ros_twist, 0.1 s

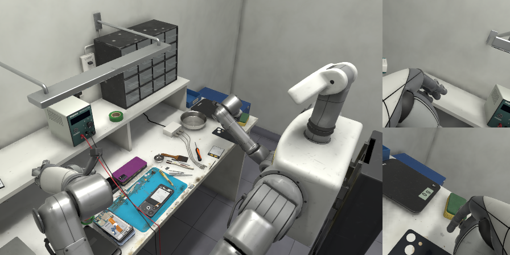R 518 -473 68, 14 0 -99, 3 -100 0, 40, tips 13 12 129, 16 89 130, 7 47 80, -11 44 71. L 575 405 395, 52 -64 -57, -81 -59 -8, 104, tips 9 10 133, 25 -112 135, 7 -113 135, -11 -113 131. Camera -2 705 964, 44 -68 -59, -82 -57 5

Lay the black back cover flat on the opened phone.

right_twist: {linear: {x: 0.002, y: 0.006, z: -0.032}, angular: {x: 0.00, y: 0.00, z: 0.00}}
right_gripper: {position: 0.040}
right_thumb: {thumb_x: 0.000, thumb_y: 0.000, thumb_z: 0.000}
right_index: {index_x: 0.000, index_y: 0.000, index_z: 0.000}
right_middle: {middle_x: 0.000, middle_y: 0.000, middle_z: 0.000}
right_ring: {ring_x: 0.000, ring_y: 0.000, ring_z: 0.000}
left_twist: {linear: {x: 0.001, y: -0.004, z: 0.001}, angular: {x: 0.00, y: 0.00, z: 0.00}}
left_gripper: {position: 0.104}
left_thumb: {thumb_x: 0.000, thumb_y: 0.000, thumb_z: 0.000}
left_index: {index_x: 0.000, index_y: 0.000, index_z: 0.000}
left_middle: {middle_x: 0.000, middle_y: 0.000, middle_z: 0.000}
left_ring: {ring_x: 0.000, ring_y: 0.000, ring_z: 0.000}
